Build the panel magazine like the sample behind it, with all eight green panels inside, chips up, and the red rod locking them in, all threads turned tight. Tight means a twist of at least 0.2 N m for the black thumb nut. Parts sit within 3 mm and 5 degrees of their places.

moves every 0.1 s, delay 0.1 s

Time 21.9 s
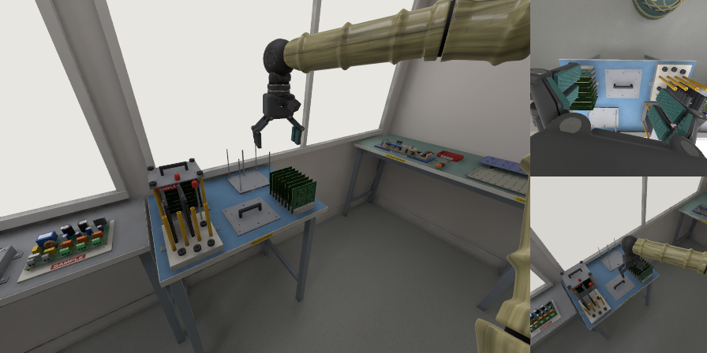C529 R514551395500600501403500474112e606489318

hold
R500498500
R500492500e500492500
R499484499e500484500
R499478499e500479500
R499474499e499477499
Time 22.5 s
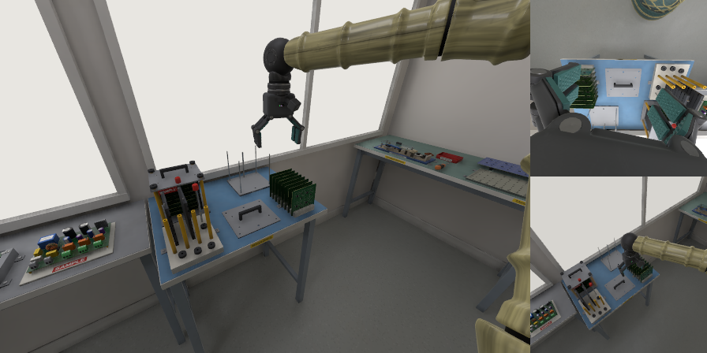C529 R514551395499600501403500474112e606490318

R500474500e499477499
R500478500e500478500
R499479500e500479500
R499479500e500479500
R499479499e500479500
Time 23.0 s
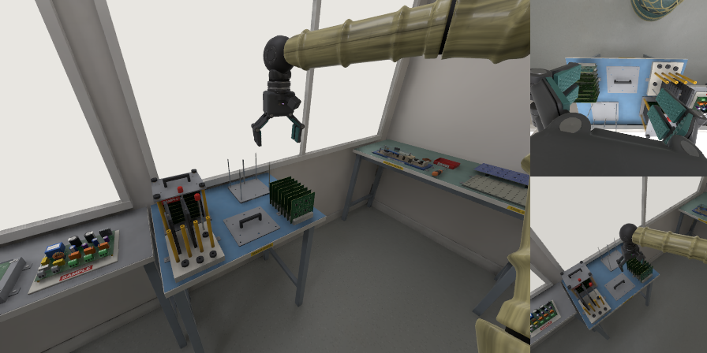C529 R514549395500600501403500474112e606489317

R500479499e500479500
R500480500e500479500
R500481500e500480501
R499485500e501481502
Re501489501
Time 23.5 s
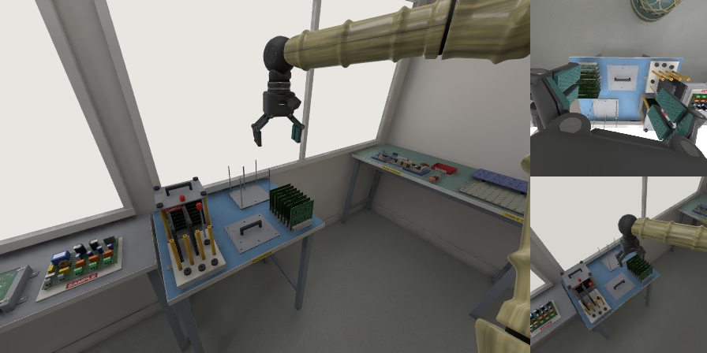C529 R514550395500600501403500474112e606490317

hold
R500500500
hold
hold
hold
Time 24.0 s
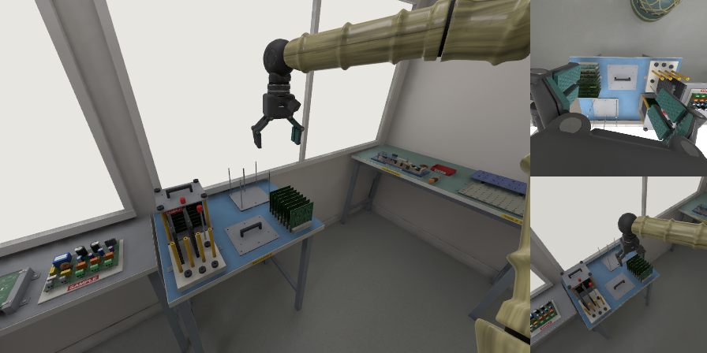C529 R514551395500600501403500474112e606489318

B500500497
B500500490
B500500481
B500500472
R502499499 B500500463
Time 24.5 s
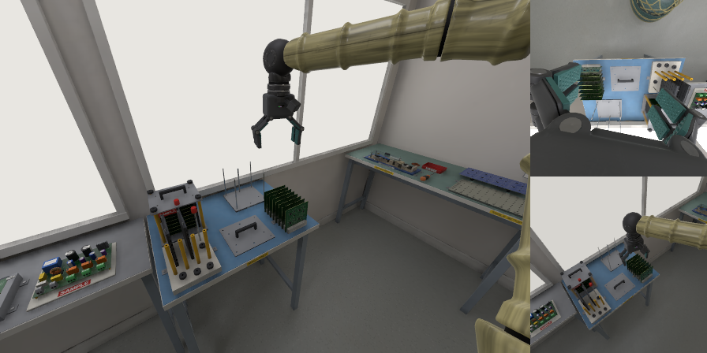C529 R514551395500600501403500474112e605489319

B500500454
B500500447
R501499499 B500500440
B500500433
B500500428
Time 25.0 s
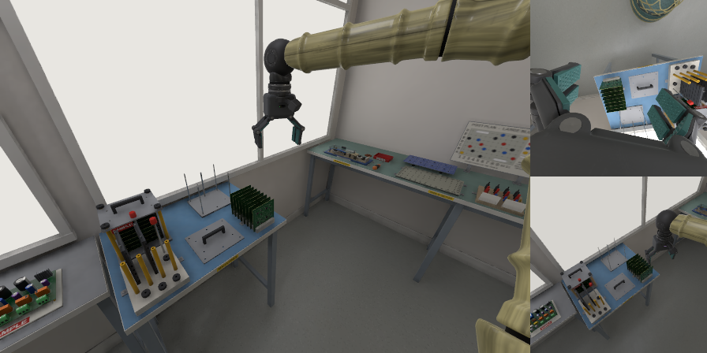C529 R515551395500600501403500474112e604489320

B500500424
B500500421
R500499499 B500500418
B500500417
B500500418
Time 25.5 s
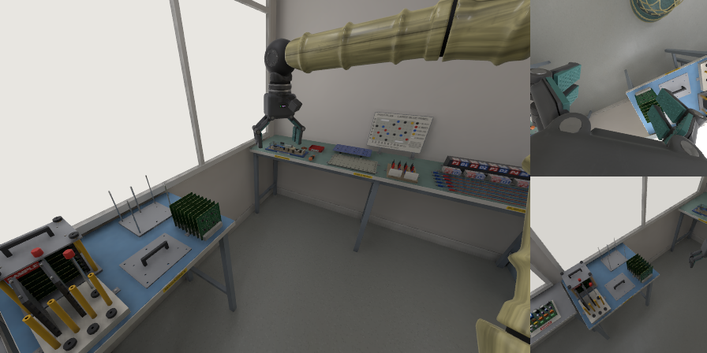C529 R515551395499600500403500474112e603489320

R499500500 B500500418
B500500421
B500500423
B500500427
B500500432
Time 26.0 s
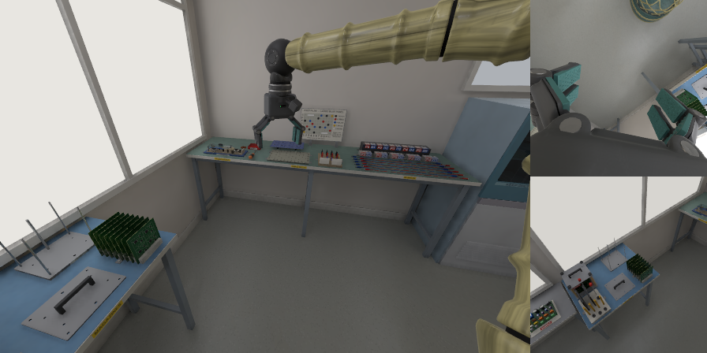C529 R515551395499600500403500474112e603489320

B500500438
B500500445
R498500499 B500500452
B500500459
R498499500 B500500468
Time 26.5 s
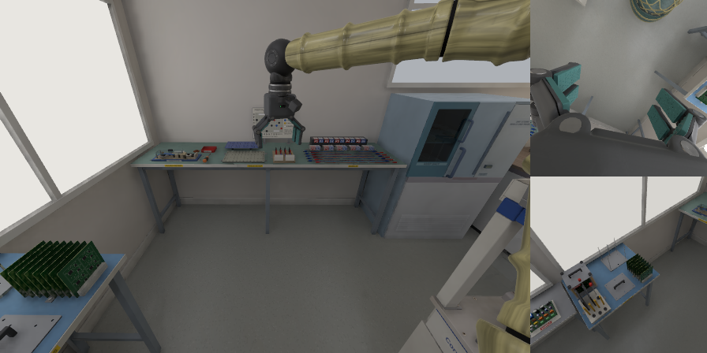C529 R515551395499600501403499474112e605489319

R498499500 B500500477
R497500500 B500500487
R497500500
B504500500
B510500500
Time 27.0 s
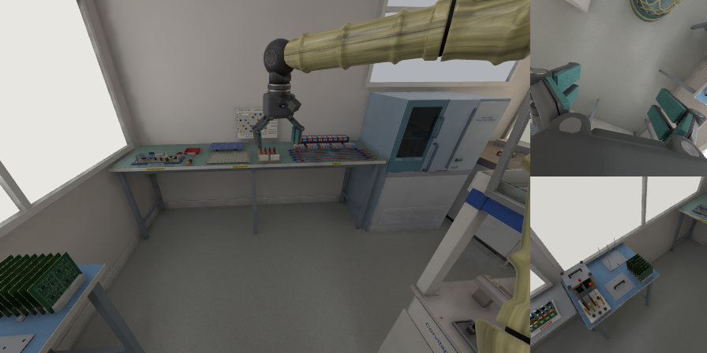C529 R514551395499600501403500474112e606489318

B517500500
B524500500
B530500500
B535500500
B541500501
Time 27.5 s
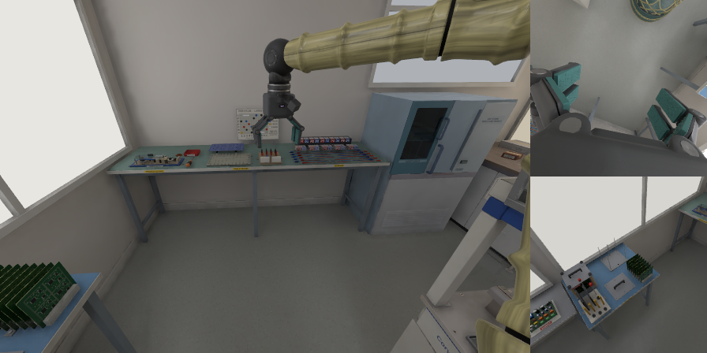C529 R514551395500600501403500474112e606489316

B547500500
B551500500
B556500500
B560500500
B564500500
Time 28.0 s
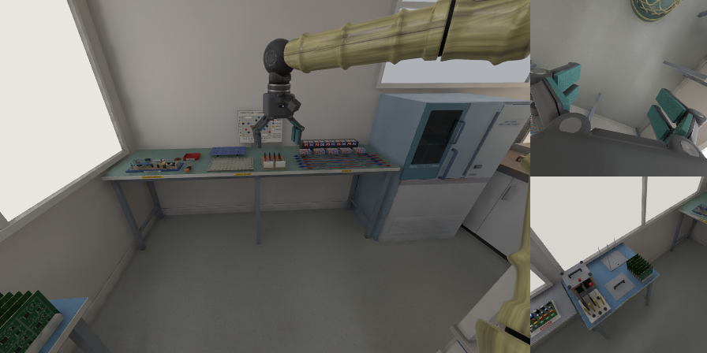C529 R514551395500600501403500474112e606489315

B566500500
B568500500
B570500500
B571500500
B571500500
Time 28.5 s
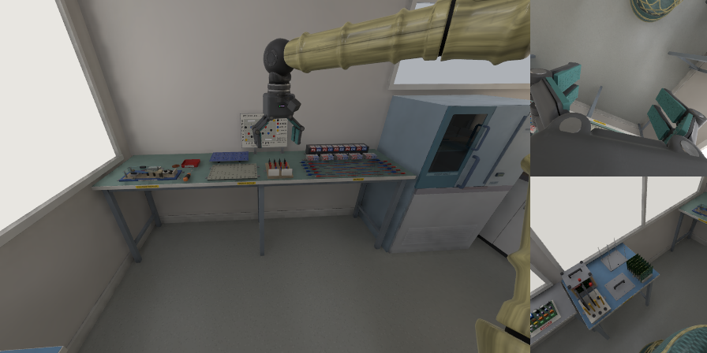C529 R514551395500600501403500474112e607489314

B572500500
B571500500
B569500500
B567500500
B565500500
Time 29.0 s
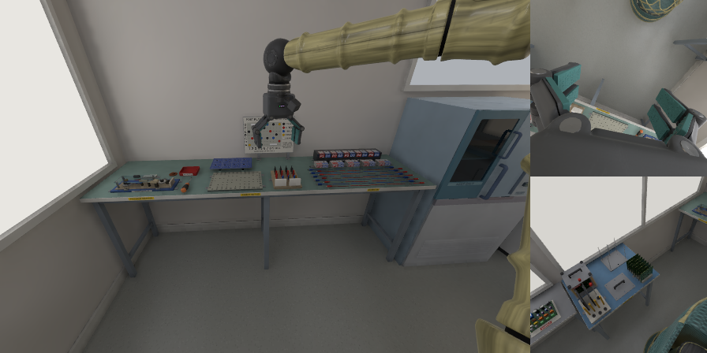C529 R514551395500600500403500474112e607489314

B561500500
B557500500
B553500500
B549500500
B543500500
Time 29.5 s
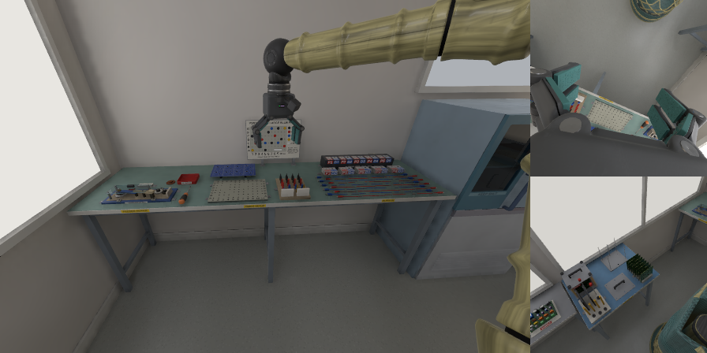C529 R514551395500600500403500474112e606489315

B537500500
B532500500
B526500500
B520500500
B513500500
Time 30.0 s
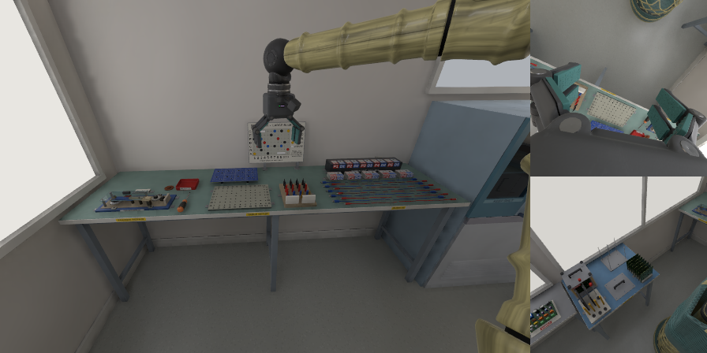C529 R514551395500600500403500474112e606489316

hold
B501500502
B500500507
B500500513
B500500519
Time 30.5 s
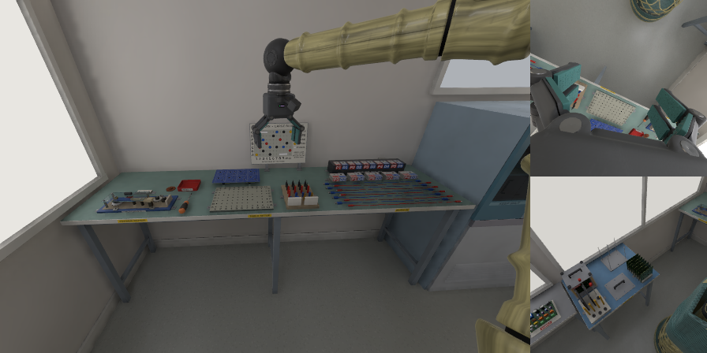C529 R514551395499600501403500474112e606489317

B500500525
R498499499 B500500531
B499500536
B499500542
B500500547
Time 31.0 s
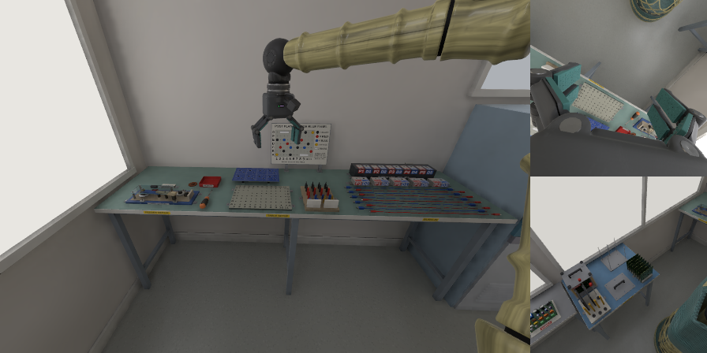C529 R514551395500600501403500474112e607489316

R499500500 B501500553
R498500500 B500500558
B500500562
B500500566
B500500570
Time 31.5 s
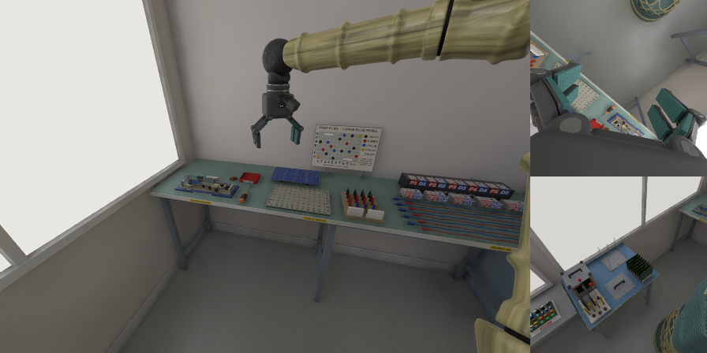C529 R513551395500600501403500474112e608489315

R499500500 B500500574
B500500577
R498500500 B500500579
B500500582
B500500583
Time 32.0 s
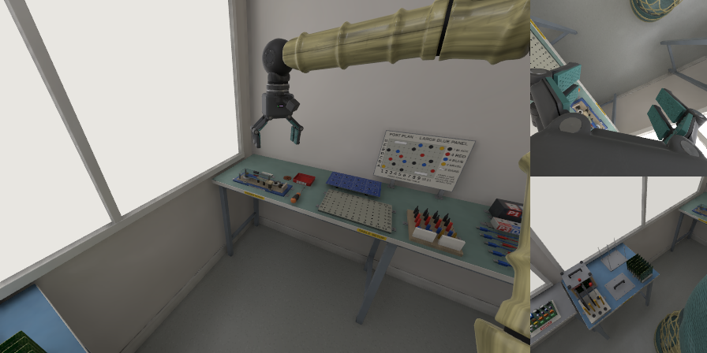C529 R513551395500600500403500474112e608488315

B500500585
B500500586
B500500586
B500500586
B500500587
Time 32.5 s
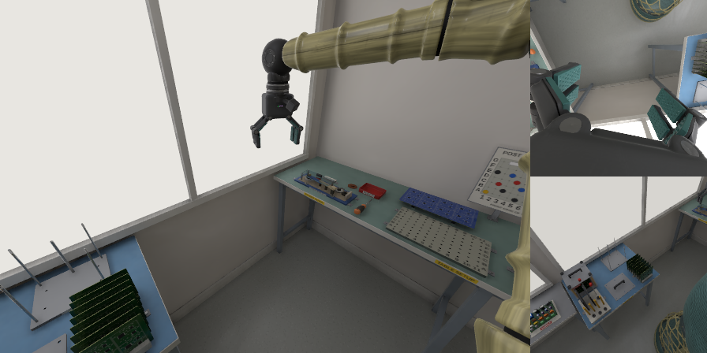C529 R513551395500600500403500474112e608488314

B500500586
B500500584
B500500583
B500500581
B500500579
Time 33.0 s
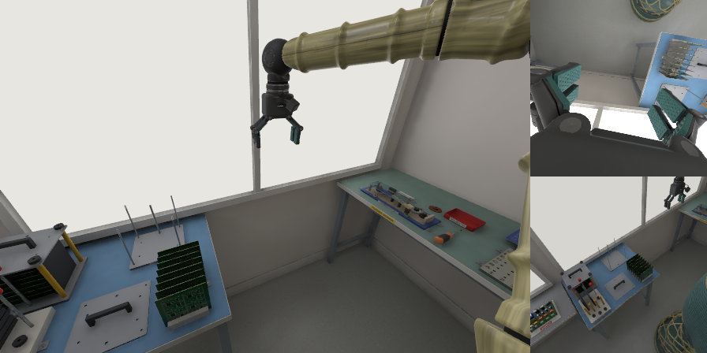C529 R513551395500600500403500474112e608488315

B500500575
B500500572
B500500569
B500500566
R500500499 B500500561
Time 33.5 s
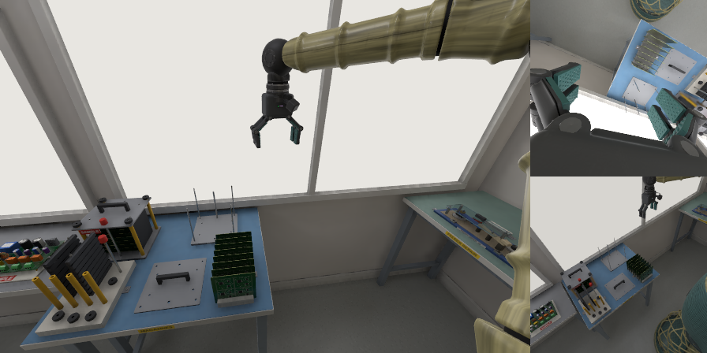C529 R513551395500600500403500474112e607488315

B500500556
B500500551
B500500546
B500500540
B500500535
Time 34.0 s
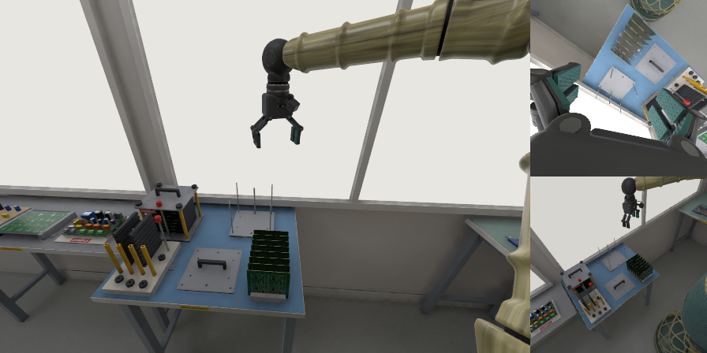C529 R513551395500600501403500474112e607488316

R501499499 B500500530
B500500524
R501500500 B500500517
R501500500 B500500511
hold
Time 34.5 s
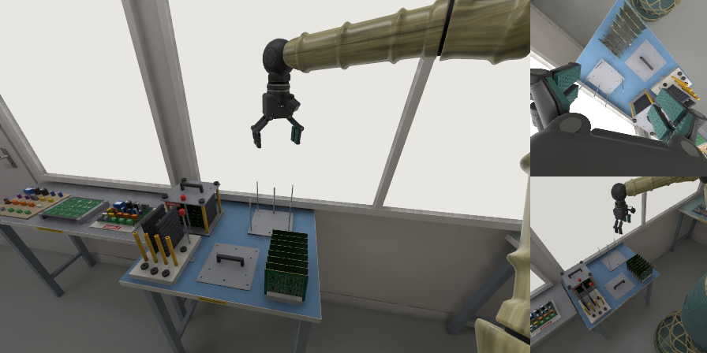C529 R514551395500600501403500474112e606488317

hold
hold
hold
R497500500
R494501499499499502500
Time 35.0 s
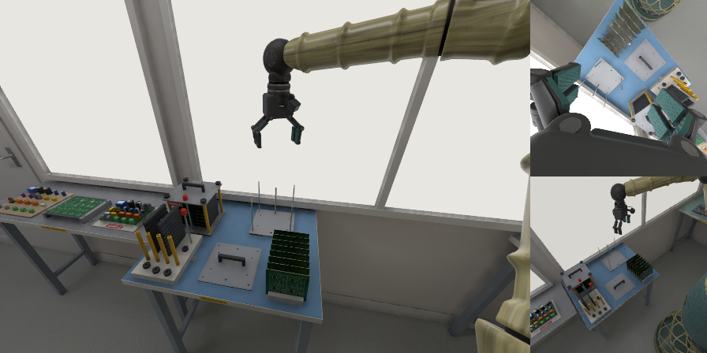C529 R514551395500600501403500474112e605489318

R489501498499498503500
R485502497499497505500e496499502
R480502496499496506500e494498502
R476502495498495507500e493500503
R470502495497494509500e492501505
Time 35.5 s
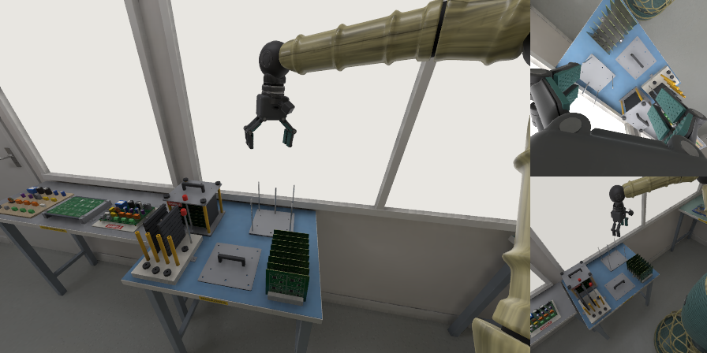C529 R506552394492600498405492469112e604489319

R466502494497494511500e491501506
R462501493498494512500e491501507
R458500492498493514500e490501508
R455498492497493516500e489502508
R452498492497494517500e488503509
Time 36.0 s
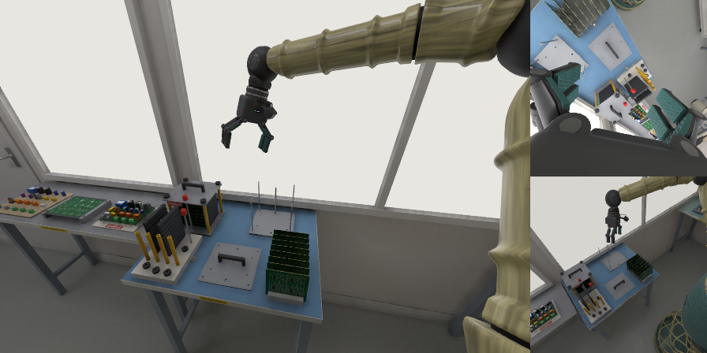C529 R486553391472595492414471459112e598489322

R449497491498494518500e486503510
R446494491498494519500e486503510
R444491492498495520500e485504511
R443489493498497520500e484505512
R443488495499498521500e484506512
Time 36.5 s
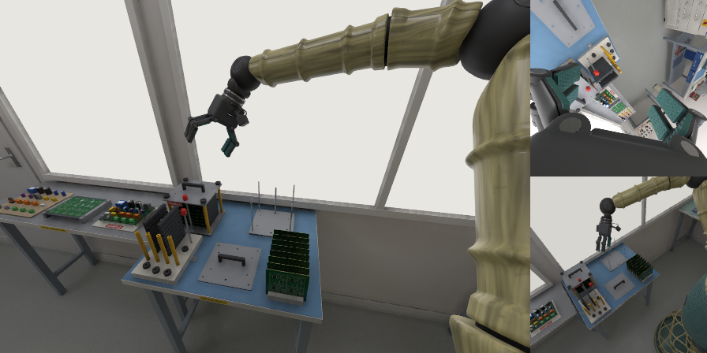C529 R458550387444581484433443452112e590490328

R442487496499500522500e483506512
R443485499500502522500e482507512
R445485502500504521500e481508513
R446485505500506521500e480509514
R448487508500508520500e479510514
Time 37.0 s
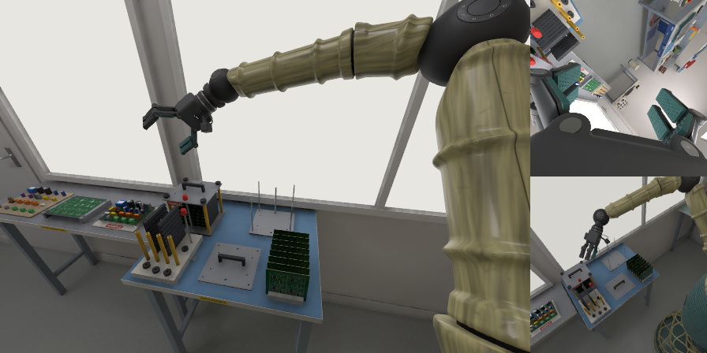C529 R428542386418555485457422454112e579492334

R451490511500510518500e479511514
R454493514499512515500e478512515
R458497517499514513500e478513515
R461502519499515511500e477514514
R464507518497516508500e477515514
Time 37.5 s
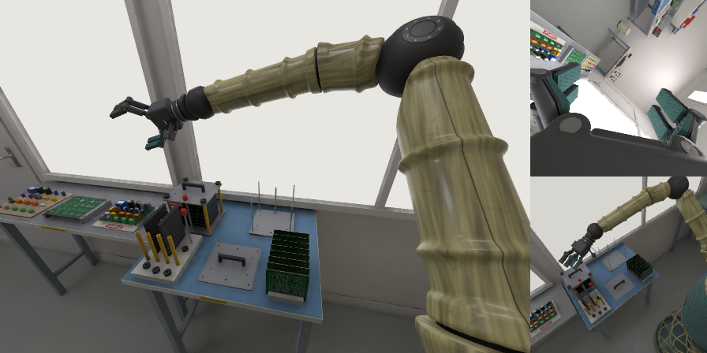C529 R404539394405530502471412461112e566497341

R465511514494516505500e476516514
R464512504490515504500e476518515
R462511492485513504500e475519514
R461510482482511503500e475521515
R463510478482510501500e476524515
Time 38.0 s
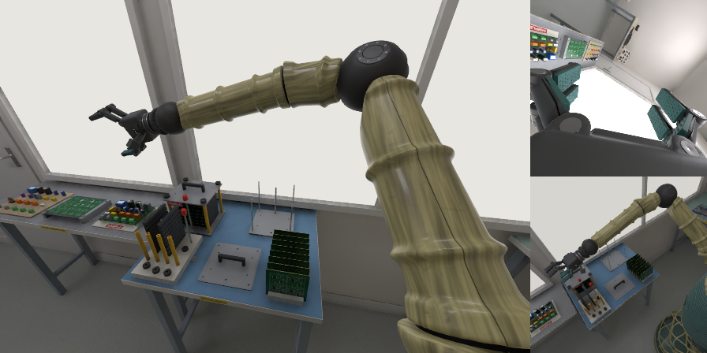C529 R384544396406525522472405486112e552504347

R470512481487509497500e480527516
R478519486492507493500e482528516
R485524492495506488500e482525514
R490530496495506484500e479519509
R494533499495507481500e476512503
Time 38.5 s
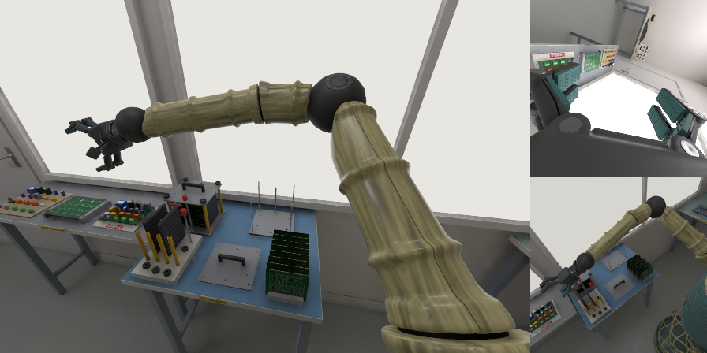C529 R371554389414541529460409509112e540517354

R498533500494507481500e475507499
R501533499494508481500e475505497
R504531496493507480500
R506529492493506480500
R507526488493505481500
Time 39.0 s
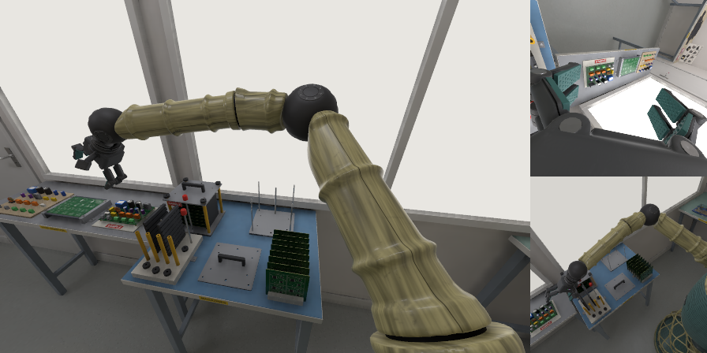C529 R372572388438572531433431526112e527521354

R508524486493503481500e477506496
R510521487493502482500e479509498
R510520489493500483500e480510498
R510517492494499484500e481511499
R509516495495497485500e483514500
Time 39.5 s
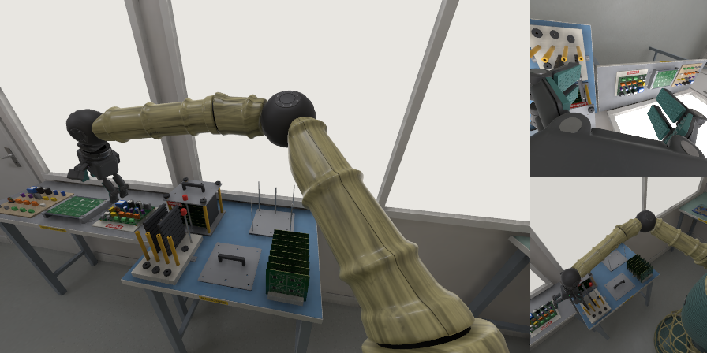C529 R377584381466591522416460535112e516524352

R509515499495495487500e485516502
R509514502495494488500e486517503
R510513504495494489500e488518504
R509513504495494490500e489518503
R508512503495495491500e490517502
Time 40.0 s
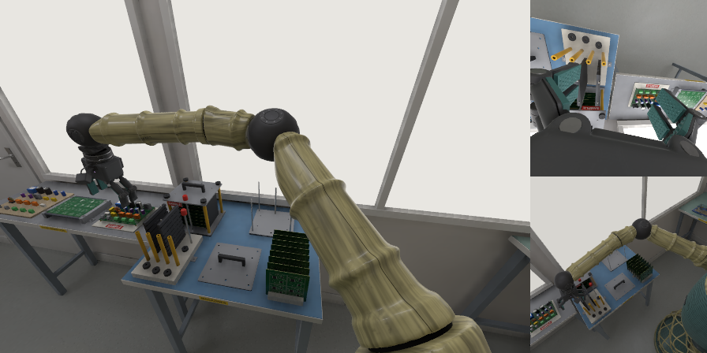C529 R382592382486598511406483529112e509533354

R507510503496495493500e491514502
R507508502496495494500e494512502
R507506502496496495500e494511502
R505505501497497496500e495508501
R503504500498498497500e496507501
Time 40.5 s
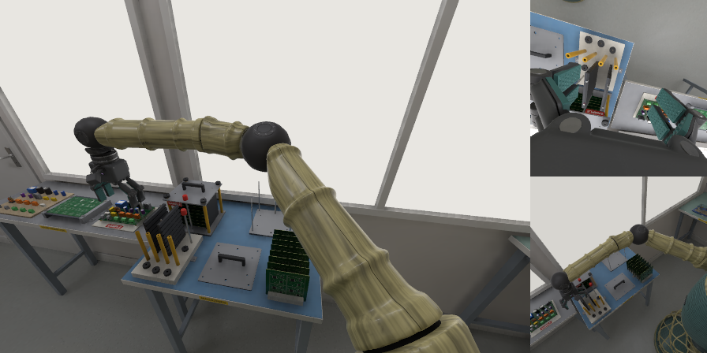C529 R386596383497600502402497522112e505540355

R502503500499498498500
R502501500499499498500
hold
hold
hold
